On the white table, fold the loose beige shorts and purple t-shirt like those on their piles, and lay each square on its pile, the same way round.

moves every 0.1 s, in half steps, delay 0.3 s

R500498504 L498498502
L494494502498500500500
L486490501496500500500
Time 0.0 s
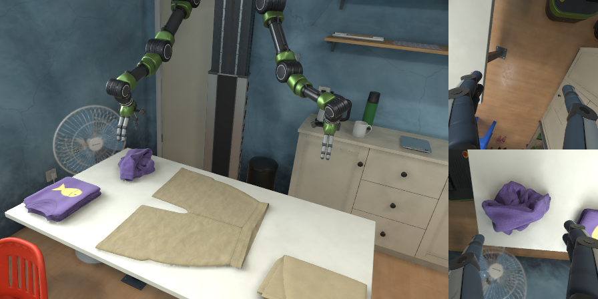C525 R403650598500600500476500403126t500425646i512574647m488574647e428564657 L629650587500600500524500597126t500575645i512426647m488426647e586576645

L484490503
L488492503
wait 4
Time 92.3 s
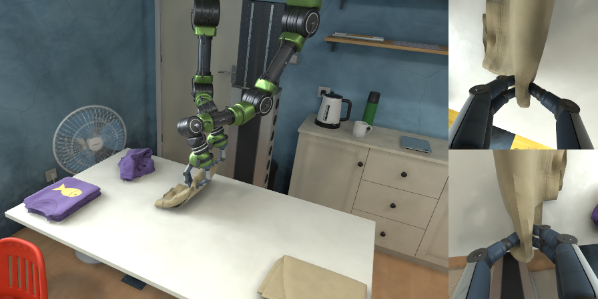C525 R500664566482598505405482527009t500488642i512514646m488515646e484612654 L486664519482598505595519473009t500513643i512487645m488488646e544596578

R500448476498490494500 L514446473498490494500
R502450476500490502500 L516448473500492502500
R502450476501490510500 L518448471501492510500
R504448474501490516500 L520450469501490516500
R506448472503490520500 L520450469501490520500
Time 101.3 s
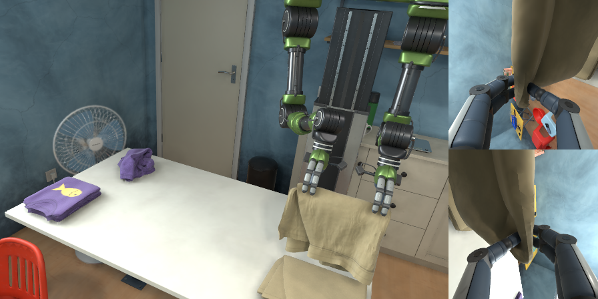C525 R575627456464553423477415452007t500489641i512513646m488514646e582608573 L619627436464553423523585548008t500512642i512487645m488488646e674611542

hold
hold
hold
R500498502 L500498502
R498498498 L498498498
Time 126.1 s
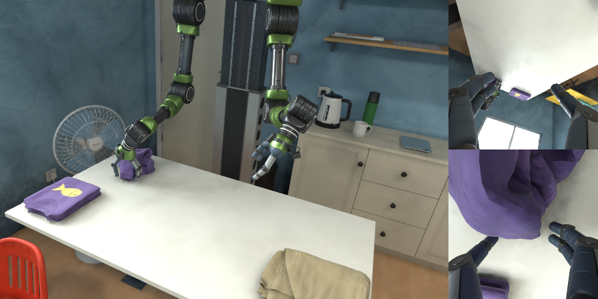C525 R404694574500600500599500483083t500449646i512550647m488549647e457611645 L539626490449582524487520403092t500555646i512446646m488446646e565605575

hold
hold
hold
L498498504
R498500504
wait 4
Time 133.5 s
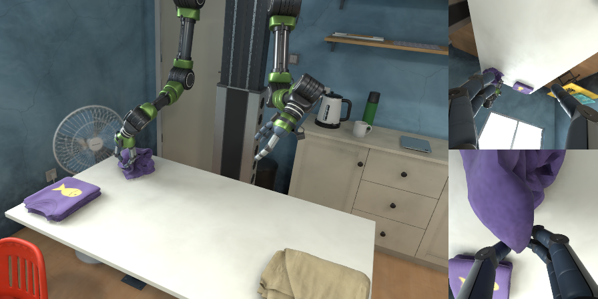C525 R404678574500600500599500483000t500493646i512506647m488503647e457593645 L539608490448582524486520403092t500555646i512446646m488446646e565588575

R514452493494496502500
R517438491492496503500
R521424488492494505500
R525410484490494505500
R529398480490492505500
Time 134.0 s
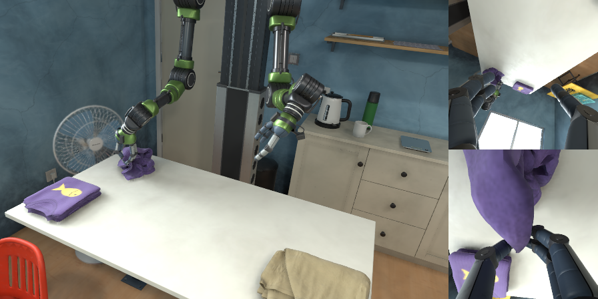C525 R406671572499600497599501485000t500493646i512506647m488503647e459594648 L539608490448582524486520403092t500555646i512446646m488446646e565588575

R532392476488492505500
R534388475488492507500
R536388473486490507500
R536390473486490507500
R536390473486488507500
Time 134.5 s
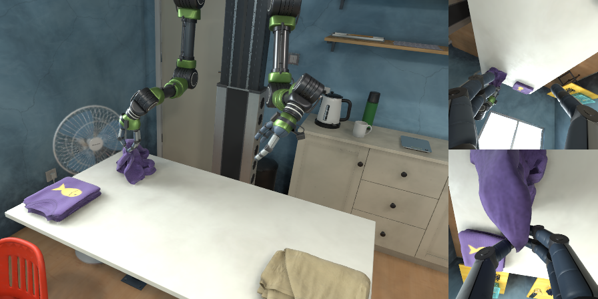C525 R412651568495599490599504489000t500493646i512506647m488503647e461594653 L539608490448582524486520403092t500555646i512446646m488446646e565588575

R536392471487488509500
R538392469487488509500
R538394467485490509500
R536400467487490509500
R534410471486492507500
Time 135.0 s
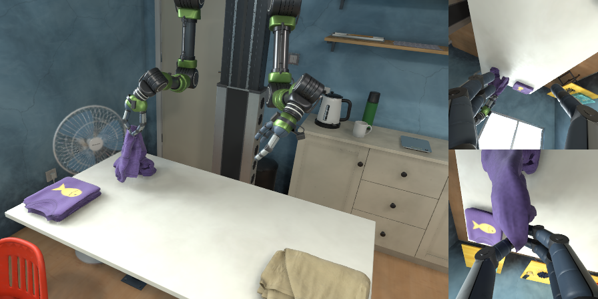C525 R419629561490598480599509497000t500493646i512506647m488503647e462594654 L539608490448582524486520403092t500555646i512446646m488446646e565588575

R528424476490492507500
R525438480490494505500
R517452485494494504500
R513464489494496502500
R508478495
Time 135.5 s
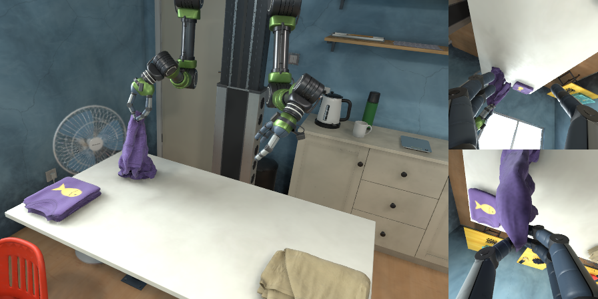C525 R425611555486595471599515501000t500493646i512506647m488503647e462594651 L539608490448582524486520403092t500555646i512446646m488446646e565588575

R504488498
hold
hold
hold
hold
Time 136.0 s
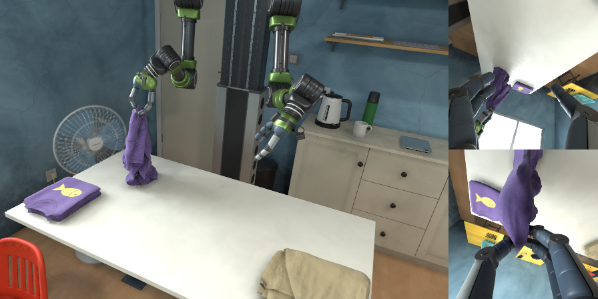C525 R427607553486594469599516503000t500493646i512506647m488503647e462594649 L539608490448582524486520403092t500555646i512446646m488446646e565588575

hold
hold
hold
hold
hold
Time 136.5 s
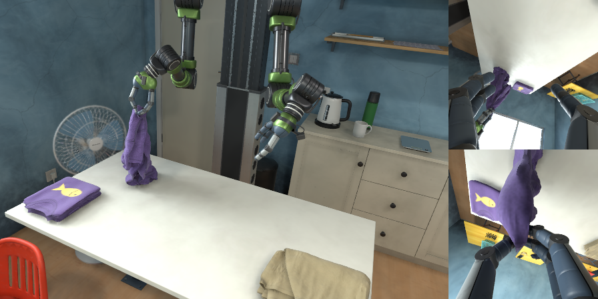C525 R427607553486594469599516503000t500493646i512506647m488503647e462594649 L539608490448582524486520403092t500555646i512446646m488446646e565588575

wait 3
R504488500
R510478495498498502500
R515460489496498504500
R521446484494498504500
R529430480492496507500
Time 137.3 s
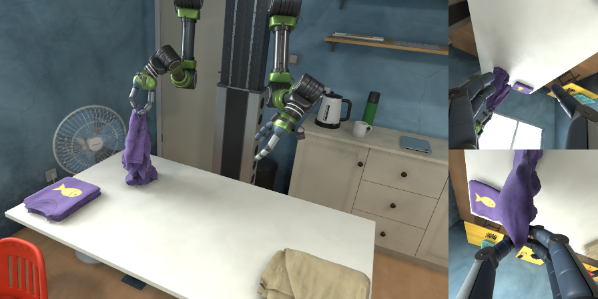C525 R427606553486594469599516503000t500493646i512506647m488503647e462594648 L539608490448582524486520403092t500555646i512446646m488446646e565588575

R534416475490496507500
R538408471490496507500
R538404471490496507500
R538404471490496507500
R538406471490494507500
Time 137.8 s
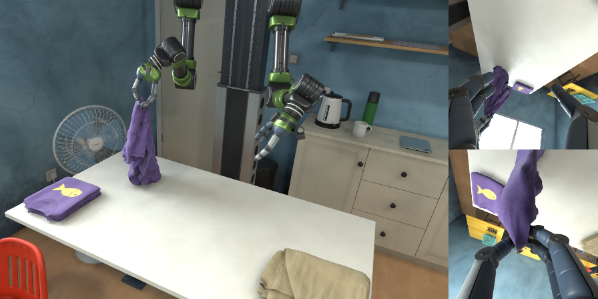C525 R432594548483592464598520504000t500493646i512506647m488503647e462593641 L539608490448582524486520403092t500555646i512446646m488446646e565588575

R534414473490496507500
R530426478492496505500
R523442482492498505500
R517456489
R510472495
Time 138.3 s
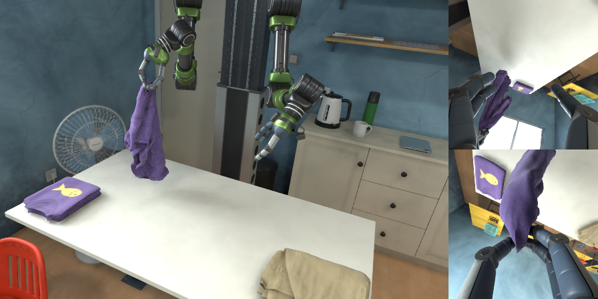C525 R440575542480588458597525506000t500493646i512506647m488503647e465590628 L539608490448582524486520403092t500555646i512446646m488446646e565588575

R504484500498498500500
hold
hold
hold
hold
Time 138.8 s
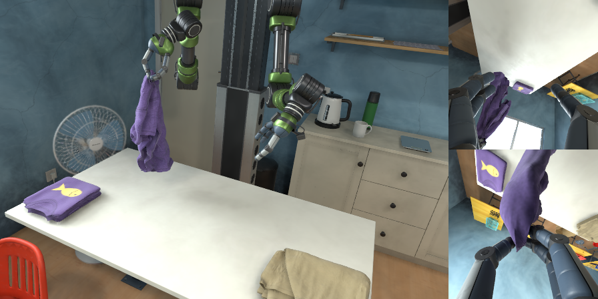C525 R443568539479587455596527506000t500493646i512506647m488503647e466588624 L540608490448582524486520403092t500555646i512446646m488446646e565588576

hold
R498500504
hold
hold
R498498504
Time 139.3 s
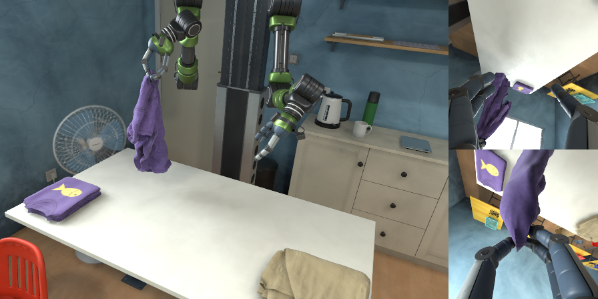C525 R443568539479587455596527506000t500493646i512506647m488503647e466588624 L539608490448582524486520403092t500555646i512446646m488446646e565588576

hold
hold
hold
hold
hold
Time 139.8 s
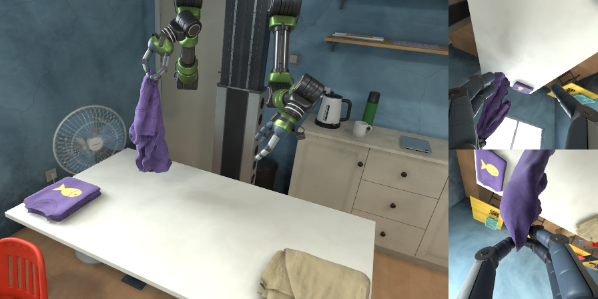C525 R443568539479587455596527506000t500493646i512506647m488503647e466588624 L539608490448582524486520403092t500555646i512446646m488446646e565588576

hold
hold
hold
hold
hold
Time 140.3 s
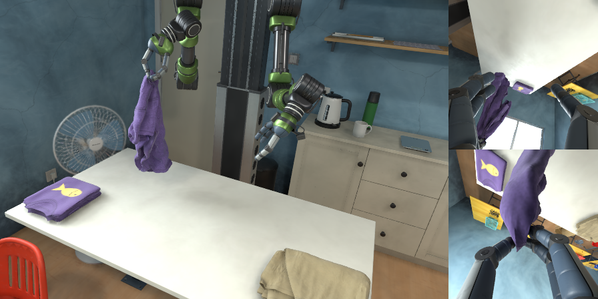C525 R443568539479587455596527506000t500493646i512506647m488503647e466588624 L539608490448582524486520403092t500555646i512446646m488446646e565588576

hold
hold
hold
hold
hold
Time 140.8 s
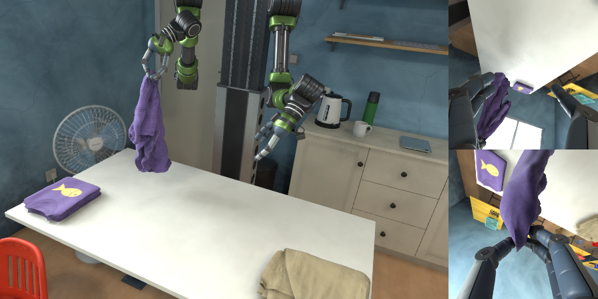C525 R443568539479587455596527506000t500493646i512506647m488503647e466588624 L539608490448582524486520403092t500555646i512446646m488446646e565588576

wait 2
L494498504502498502500t500495500i500506500m500505500
L486496507506496506500t500488500i500513500m500512500
L477496510511494509500t500488500m500512500
L469496512515492513500t500488500i500512500m500512500
L459496515517490517500t500488500i500512500m500512500
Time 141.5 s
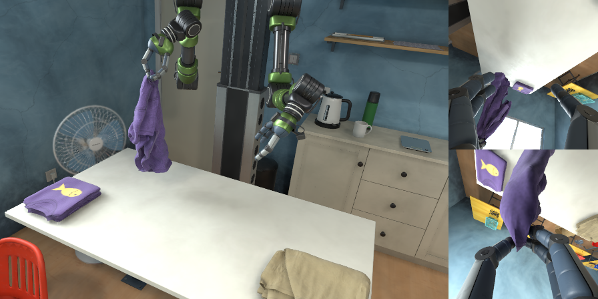C525 R443568539479587455596527506000t500493646i512506647m488503647e466588624 L539608490448582524486520403087t500553646i512449646m488449646e565588575

L453496517521488519500t500488500i500512500m500512500
L445494520528486522500t500497500i500503500m500503500
L439494520534484524500t500488498i500509499m500509499
L435494521536482526500t500498500i500501500m500501500
L437496521538482525500t500488497i500509498m500509498
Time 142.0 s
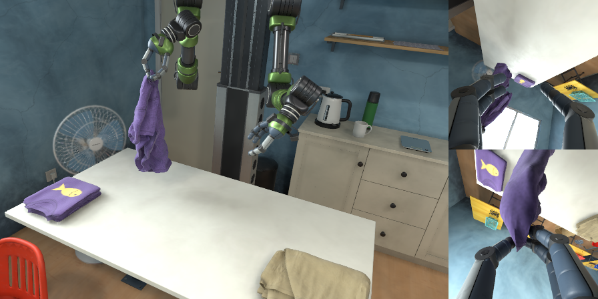C525 R443568539479587455596527506000t500493646i512506647m488503647e466588624 L532608493438573530490530405050t500534646i512467646m488467647e564588575

L439496520540482523500t500502501i500500501m500501501
L441496520540482523500i500500501
L443494518542482521500m500498501
L445494518541482519500
L447494518541482519500
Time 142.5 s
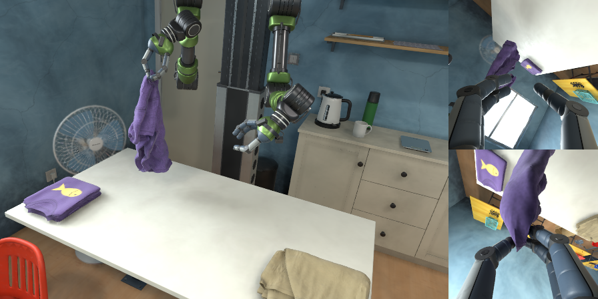C525 R443568539479587455596527506000t500493646i512506647m488503647e466588624 L519607496423552538494553415038t500527645i512472646m488473646e563587575

L449494518541482517500
L451496516543482517500
L453496515543482515500
L455496513543484513500
L455494513543484513500
